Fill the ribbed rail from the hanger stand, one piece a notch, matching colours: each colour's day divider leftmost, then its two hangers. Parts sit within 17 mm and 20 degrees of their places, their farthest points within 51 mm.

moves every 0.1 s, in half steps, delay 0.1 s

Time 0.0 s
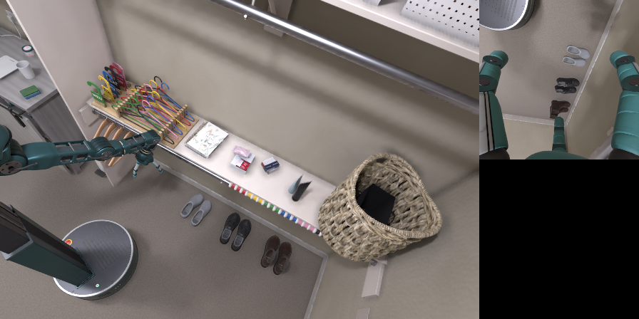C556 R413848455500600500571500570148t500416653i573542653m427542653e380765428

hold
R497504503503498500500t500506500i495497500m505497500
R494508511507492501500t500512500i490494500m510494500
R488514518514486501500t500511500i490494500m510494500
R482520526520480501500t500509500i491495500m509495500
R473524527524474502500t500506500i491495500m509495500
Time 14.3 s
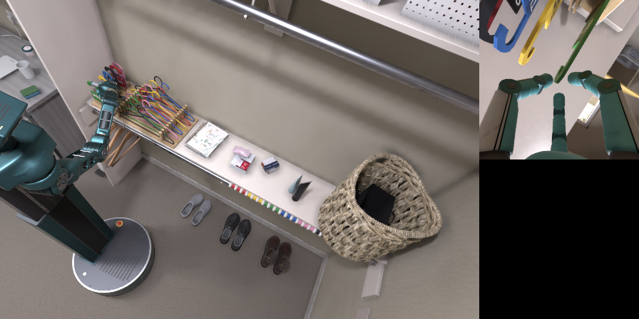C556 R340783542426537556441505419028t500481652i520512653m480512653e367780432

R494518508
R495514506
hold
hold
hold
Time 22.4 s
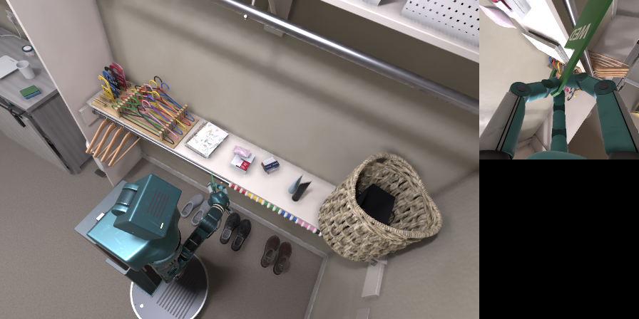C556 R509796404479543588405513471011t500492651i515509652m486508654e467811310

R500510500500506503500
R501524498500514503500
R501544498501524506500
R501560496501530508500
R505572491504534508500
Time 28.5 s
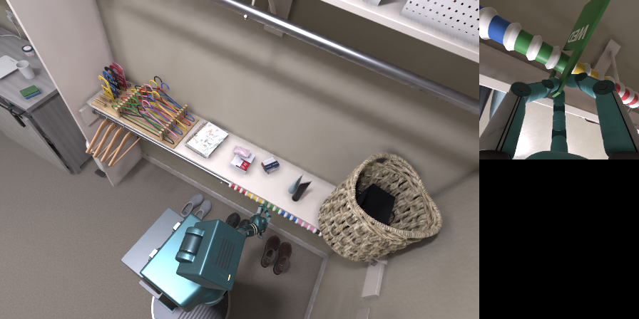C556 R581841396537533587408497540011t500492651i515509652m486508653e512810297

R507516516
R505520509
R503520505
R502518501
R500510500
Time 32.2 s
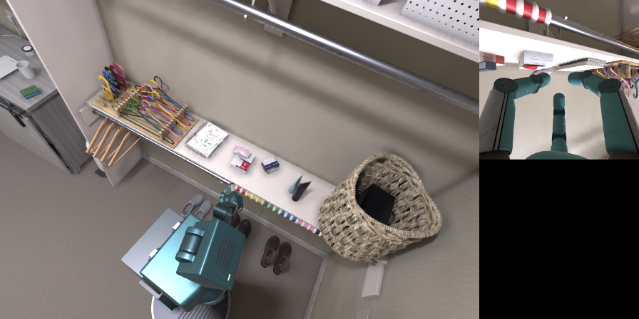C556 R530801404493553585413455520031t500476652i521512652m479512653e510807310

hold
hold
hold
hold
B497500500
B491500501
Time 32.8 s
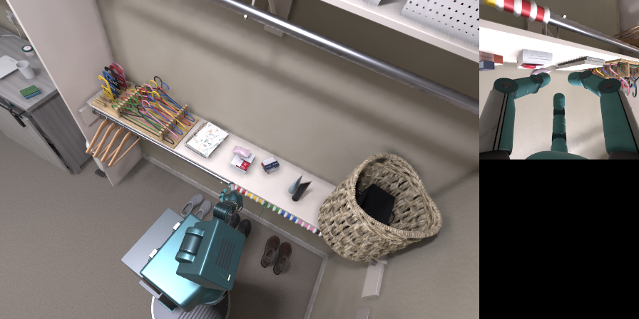C556 R530801404493552585413455520031t500476652i521512652m479512653e510807311

B484500502
B478500503
R495500503 B472500503
B466500504
B459500505
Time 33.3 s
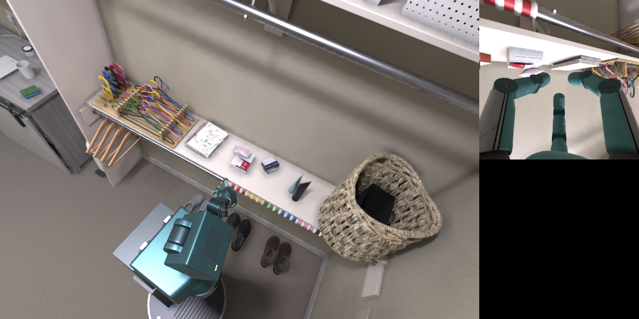C556 R521801410492552585413455520031t500476652i521512652m479512653e503807316

B454500505
B449500505
B444500506
B440499506
B436499506
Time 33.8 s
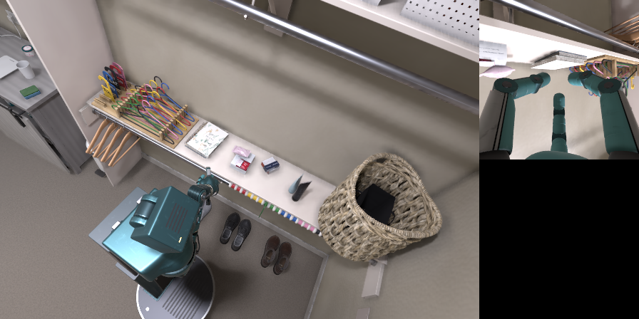C556 R498801425491552585413455518031t500476652i521512652m479512653e482807329

B433500505
B429500505
B427499507
B425499508
B424499506
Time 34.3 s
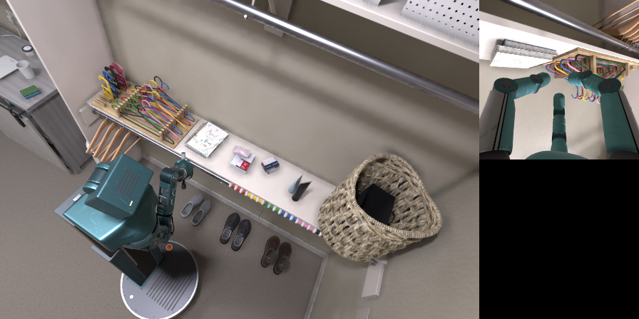C556 R464801445488552584412455516031t500476652i521512652m479512653e452807349

B423500505
B423499506
B423499507
B424499507
B425500505
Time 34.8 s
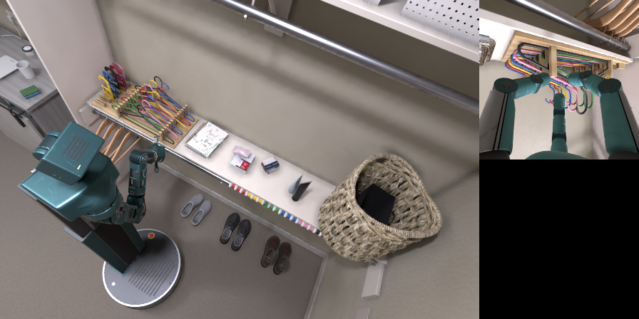C556 R427801466487552584412455514031t500476652i521512652m479512653e418807369

B427500506
B430499507
B433499507
B437500505
B441500504
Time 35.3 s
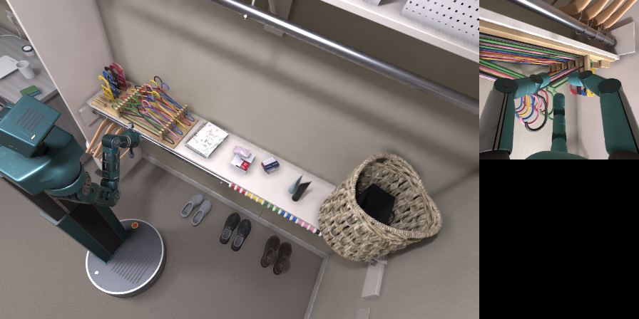C556 R392801485485552584411455512031t500476652i521512652m479512653e385807388

B445500505
B450500505
B455500504
B461500504
B467500504
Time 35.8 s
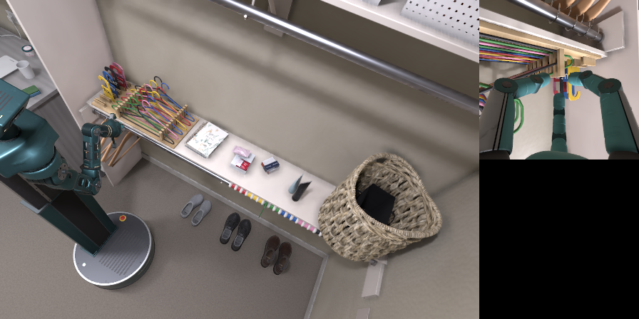C556 R370801497484552584411455511031t500476652i521512652m479512653e360807402

B473500503
B479500502
B486500501
B492500501
hold
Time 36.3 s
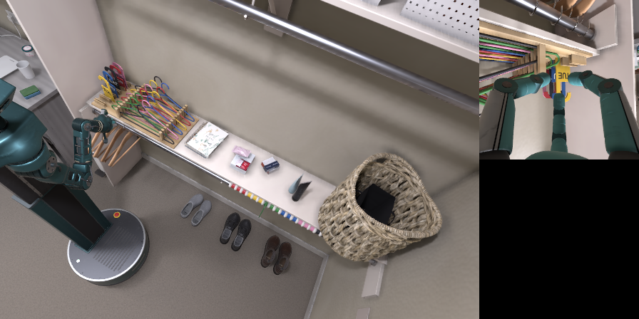C556 R356801503483553583411455510031t500476652i521512652m479512653e348807408

hold
hold
hold
hold
hold
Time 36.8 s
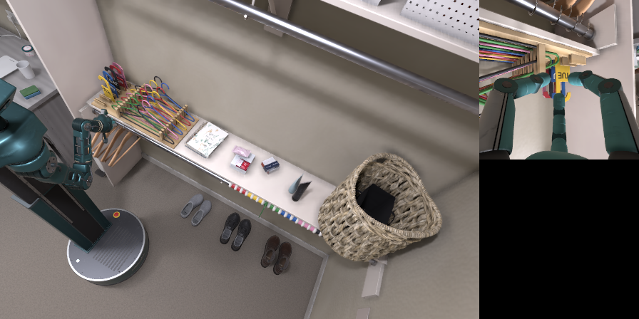C556 R357801503483552583411455510031t500476652i521512652m479512653e348807408

R496490517500498503500
R494480536498494506500
R490464561496488512500
R486450581496484515500
R486440594496480517500
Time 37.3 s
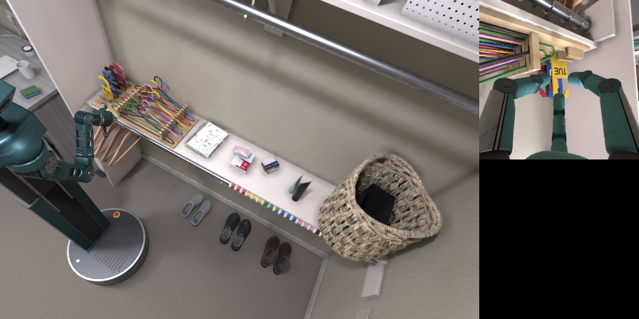C556 R354796512475552581414450506031t500476652i521512652m480512653e349804417

R488436598495480519500
R493434595495478522500
R502432594497476523500
R513430592497474526500
R522432587499474527500
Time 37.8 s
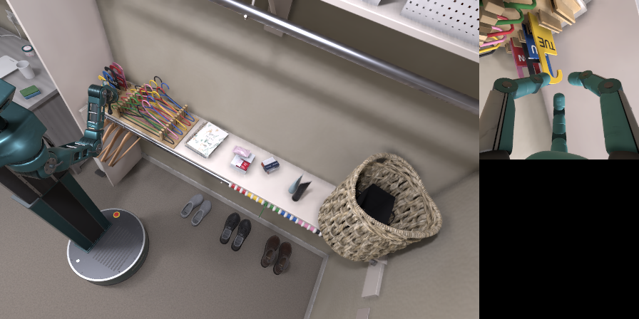C556 R352779537450549572425435492031t500476652i521512652m479512653e357785443

R528444574500476528500
R526460560500480526500
R513490538500490516500
R498518519
R489524507
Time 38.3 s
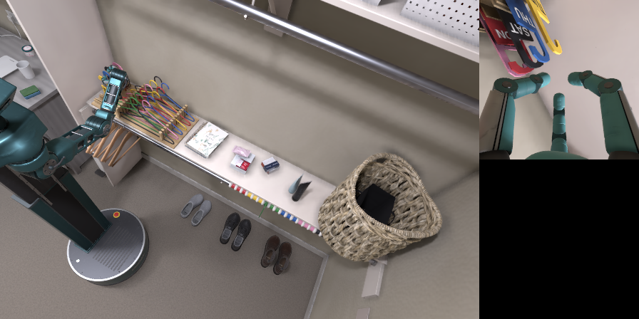C556 R356769552430538561441421481031t500476652i521512652m479512653e369762456

hold
hold
R501502498
hold
R500502500
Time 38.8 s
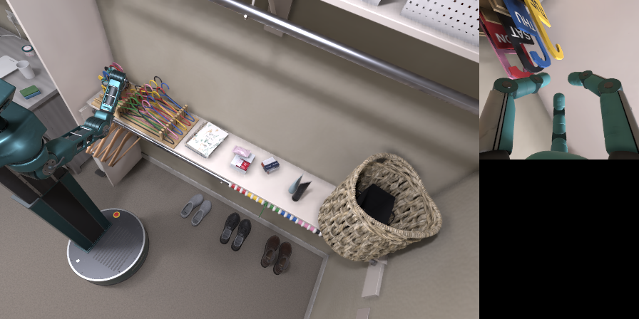C556 R355771553431538562441422481031t500476652i521512652m479512653e368763456

R496512502
R491526505500498500500
R485542509
R483548512
R483546512
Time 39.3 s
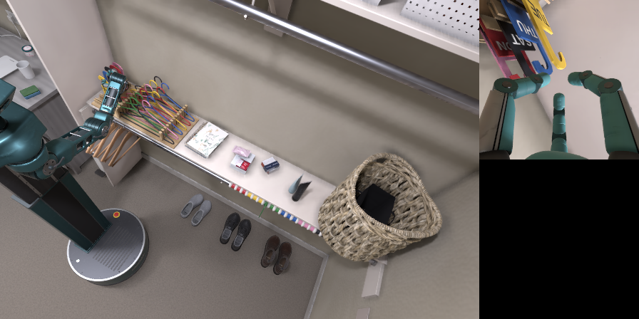C556 R353778554430537561441422481031t500476652i521512652m479512653e367764456

R484538510
R487530507
R489524504
R492518501
R494514498
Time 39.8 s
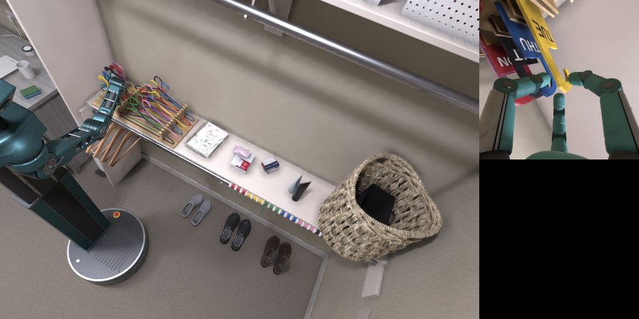C556 R349786556430537561441422481031t500476652i521512652m479512653e364766455

hold
R498502499
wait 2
Rt500508501i494497501m507496500
hold
Rt500506500i494496500
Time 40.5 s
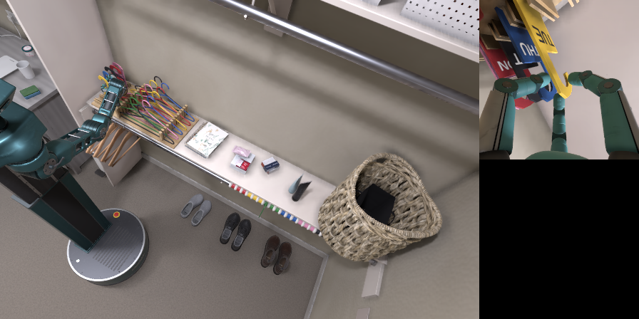C556 R349788556430538561441422481029t500478652i520511653m480511653e364767455

Ri492495498
Ri491495498
Ri491495498
Ri492495497
Rt500501500i490494495
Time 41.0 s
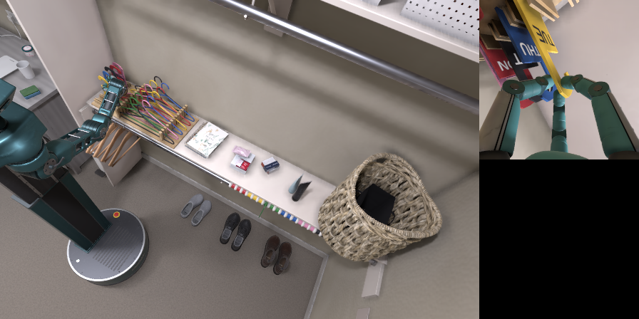C556 R349788556430538561441422481012t500484652i510506652m486508653e364767455

Ri489493494m500500499
Rt500502500i488493493m501500499
Rt500503499i487493492m501499498
Rm502499499
R498496499t500503498m503498499
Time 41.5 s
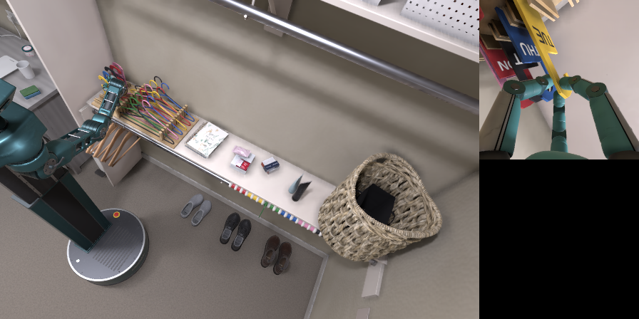C556 R349788556430538561441422481011t500484653i508504652m485508652e364767455

R497482497
R492466494500502503500
R484446482
R475436464
R471436443499498502500
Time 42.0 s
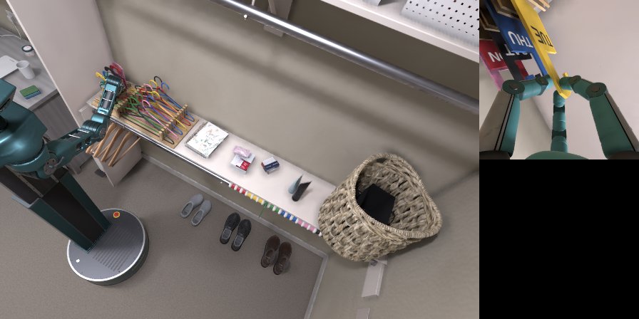C556 R347780554431537562442421481011t500484652i508504652m486508652e363768454

R475450423498498506500
R490476407498498512500
R509504397497496513500
R524528396497498510500
R536542404498502506500
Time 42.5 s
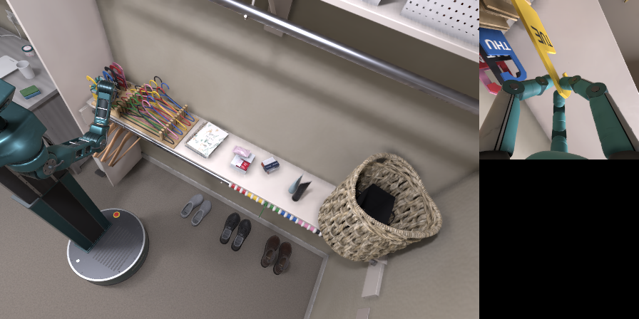C556 R344772532428533561447417482011t500484652i508504652m486508652e363780446

R543558414497506500500
R547566422495508496500
R550570428495510493500
R554568433495512491500
R555566434494514488500
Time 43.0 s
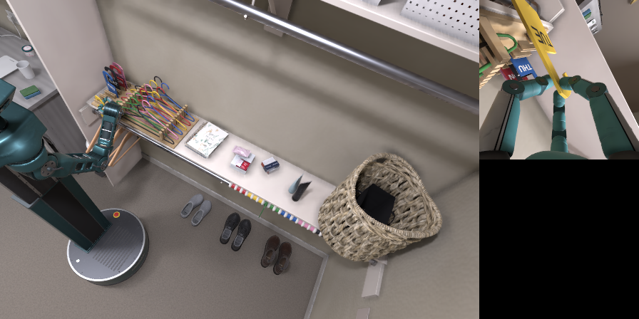C556 R356788511434537565444418489011t500484652i508504652m486508652e365795428

R555566431493516487500
R555564429490520484500
R552560429488522483500
R546554430488522483500
R543548434490522484500
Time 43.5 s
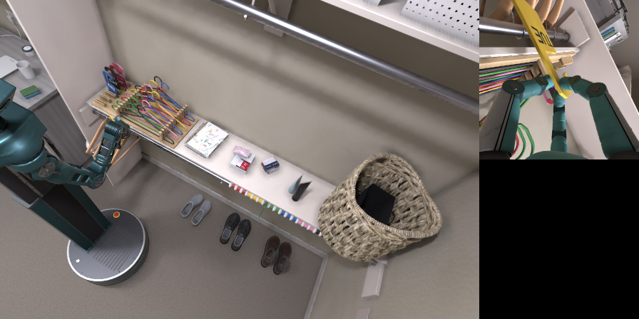C556 R371805493451550572433426506011t500484652i508504652m486508652e363805411

R534536448492518488500
R522524464493514492500
R511512483
R504504495
R500500500498500499500
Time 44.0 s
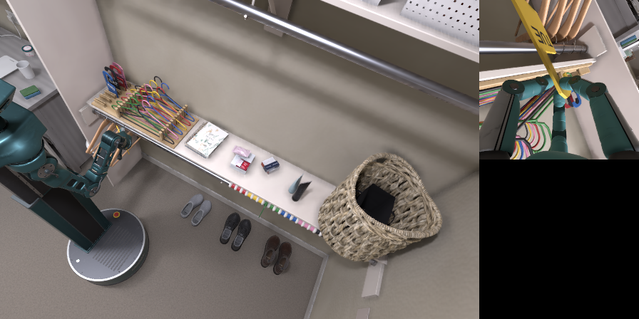C556 R377812483464557574429432518011t500484652i508504652m486508652e358808401

hold
hold
hold
B503500500
B509500500
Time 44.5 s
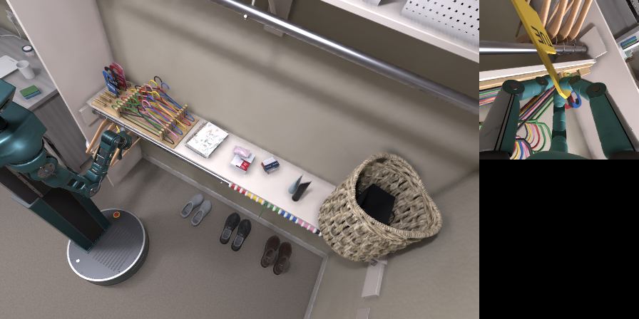C556 R377812483464558573429433518011t500484652i508504652m486508652e358808401

B517500500
B523500500
B530500500
R504500498 B536500500
B542500500
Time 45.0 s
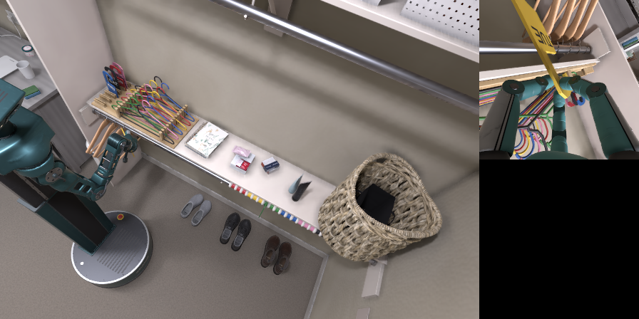C556 R387812479464558573428433518011t500484652i508504652m486508652e366808397

B548500500
B553500499
B558500499
B562500499
B566500500
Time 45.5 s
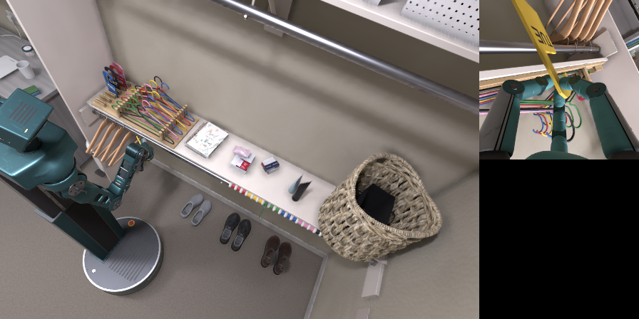C556 R411812466464558573429433518011t500484652i508504652m486508652e389808385

B570500500
B572500500
B574500499
B576500499
B577500499
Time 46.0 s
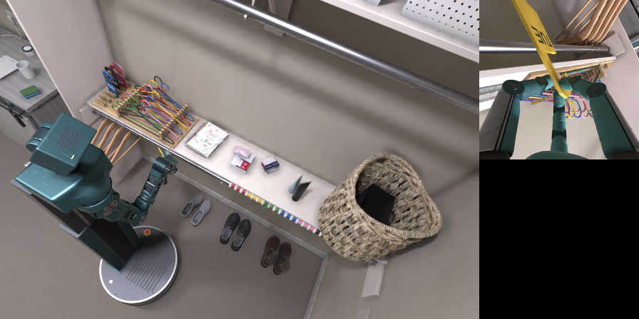C556 R440812451465558574429433519011t500484652i508504652m486508652e421808369

B578500500
B577500500
B575500500
B574500499
B572500499
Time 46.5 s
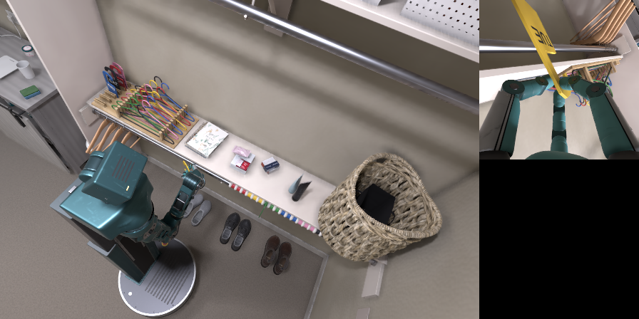C556 R479812431465558574429432519011t500484652i508504652m486508652e456808350

B569500500
B566500500
B562500500
B557500499
B552500500
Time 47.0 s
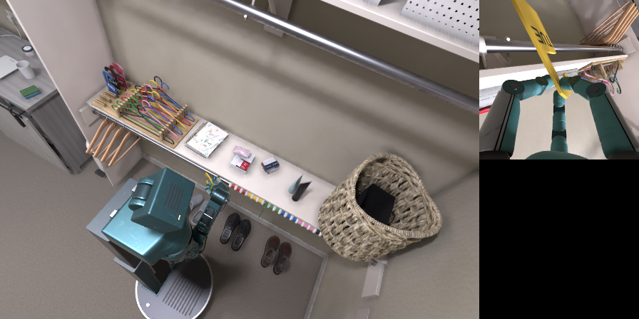C556 R510812415465558574429432519011t500484652i508504652m486508652e487808334

B547500500
B542500500
B536500499
B529500500
B522500500
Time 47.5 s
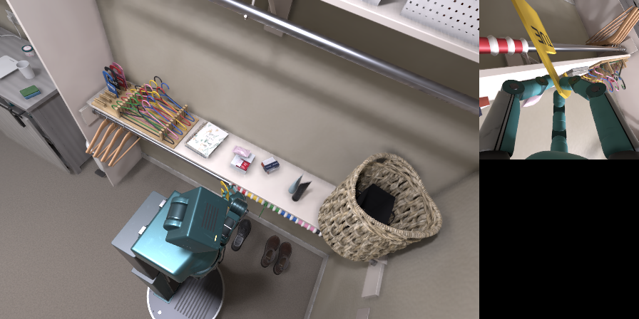C556 R530812405465558574429432519011t500484652i508504652m486508652e508808323

B516500500
B509500500
hold
hold
hold
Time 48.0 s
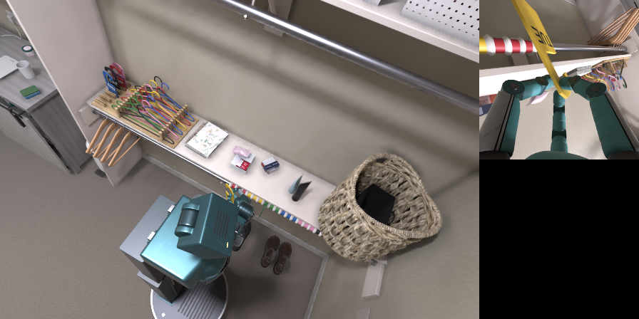C556 R535812402465558574429432519011t500484652i508504652m486508652e515808320

hold
hold
hold
R501506498500506500500
R501514496502514501500
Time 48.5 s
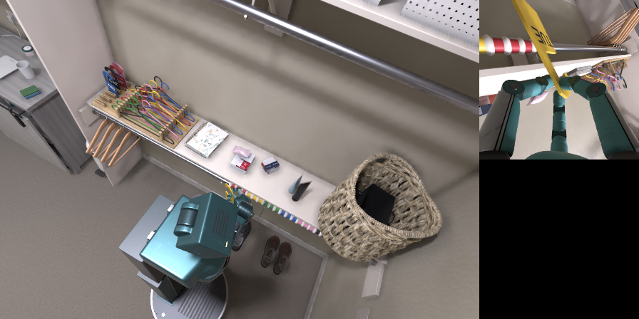C556 R535812402465558574429432519011t500484652i508504652m486508652e515808320

R501524493503524503500
R503530487504532501500
R505534484504536501500
R507536482506538502500
R508538483507540501500
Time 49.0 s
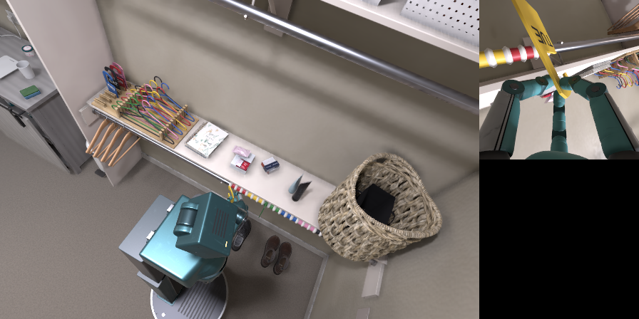C556 R536819400484555582436431534011t500484652i508504652m486508652e508810311

R509538482507540501500
R511538480507540501500
R512538479507538501500
R512540476510538500500
R513540477510540500500
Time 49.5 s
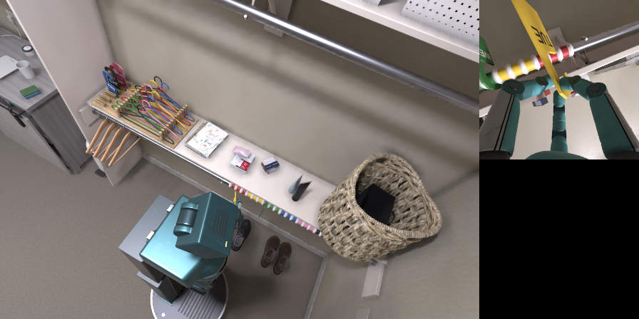C556 R539828395510550586450428548011t500484652i508504652m486508652e502811298

R514540476510540500500
R516538474511538499500
R515538471513536500500
R514536476513532500500
R522524505508522499500
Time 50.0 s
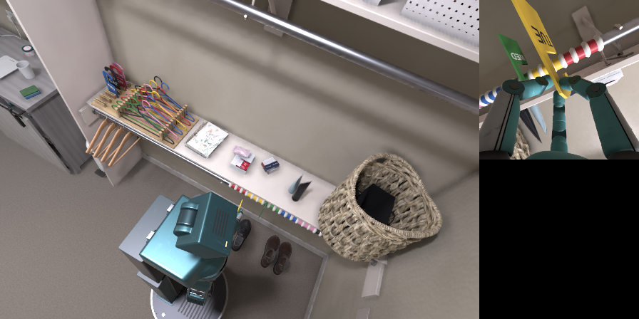C556 R544839388542541581469422555011t500484652i508504652m486508653e500810288

R530510539
R535500559
R530500558
R527500550
R523500539500502500500
